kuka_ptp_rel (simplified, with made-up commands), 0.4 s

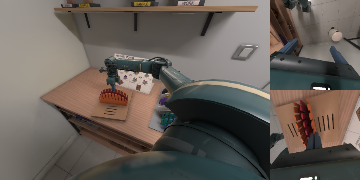R joints 78 44 -83 66 -97 81 -15, 579 -326 138, 6 4 -100, 60 -80 0, 3. L joints 169 72 -126 119 -51 115 -131, 270 331 458, 1 0 -100, 0 100 0, 110. Torso joints 467. Base. Head -45 41. Camera 89 -59 584, 54 -54 -65, -71 -71 0

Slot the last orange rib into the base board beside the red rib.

R: PTP_REL {A1 -0.23, A2 -5.45, A3 -1.14, A4 -7.94, A5 -0.27, A6 1.58, A7 -2.21}
R: GRIP(0.0)
L: PTP_REL {A1 -0.43, A2 -0.49, A3 -0.13, A4 -0.40, A5 -0.14, A6 -0.35, A7 -0.28}
SET_base({forward -0.2, left -0.1, turn_left -0.05})
